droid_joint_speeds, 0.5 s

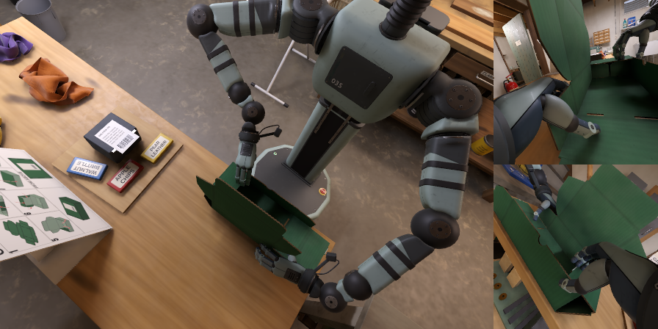R joints 80 54 61 130 -5 45 -88, 429 -78 73, 22 27 -94, 85 42 32, 38, tips 14 15 105, 18 65 105, 4 67 106, -10 67 102. L joints 66 36 77 53 5 -59 -80, 534 125 27, -35 -65 -67, -63 70 -35, 75, tips 16 3 104, 18 -80 106, 3 -89 105, -11 -90 102. Torso joints 766. Base. Camera 726 71 805, -40 -22 -89, -65 75 11

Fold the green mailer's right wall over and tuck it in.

[-0.01, 0.05, -0.02, 0.01, -0.06, -0.03, -0.06, 0.56, 0.000, 0.000, 0.000, 0.000, 0.000, 0.000, 0.000, 0.000, 0.000, -0.001, 0.003, 0.000, 0.00, 0.00, 0.00, 0.01, 0.00, 0.01, 0.00, 0.08, 0.002, 0.000, -0.001, 0.000, 0.000, 0.000, 0.000, 0.000, 0.000, 0.000, 0.000, 0.000, 0.000, 0.000, 0.000, 0.000]
